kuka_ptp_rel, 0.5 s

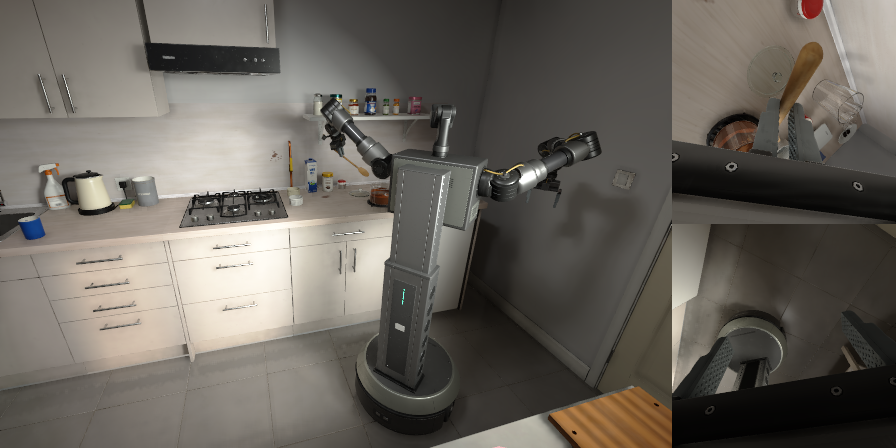R joints 120 40 -127 88 -75 23 134, 564 -387 1077, 0 0 -100, 0 -100 0, 110. L joints 9 131 -40 89 -22 37 17, 399 735 1210, 52 3 -86, 86 -1 52, 11. Torso joints 777. Base. Camera -1308 -430 1618, 75 53 -40, 58 -81 1

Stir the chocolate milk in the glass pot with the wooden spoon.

R: PTP_REL {A1 -0.05, A2 -0.06, A3 -0.02, A4 -0.11, A5 0.02, A6 0.03, A7 -0.05}
L: PTP_REL {A1 -5.34, A2 5.75, A3 5.54, A4 5.29, A5 14.16, A6 6.59, A7 -36.19}
L: GRIP(0.0)
